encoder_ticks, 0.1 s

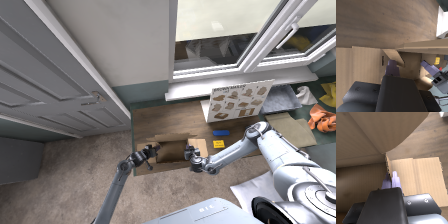R joints 35 34 -128 95 39 -64 95, 265 -184 32, 54 -7 -84, -15 -99 -1, 6. L joints -9 16 -29 84 -35 -27 50, 320 24 45, 23 -60 -77, -28 -80 53, 0. Torso joints 707. Base. Head -17 69. Camera 214 -16 964, 35 -10 -93, -29 -96 0
2445,2438,597,3124,2489,1325,3129,6,1947,2232,1720,3001,1648,1741,2616,0,707,0,0,2048,1859,2831

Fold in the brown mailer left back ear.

2431,2429,608,3097,2469,1339,3143,0,1967,2246,1748,2971,1557,1792,2656,0,705,0,0,2048,1860,2831
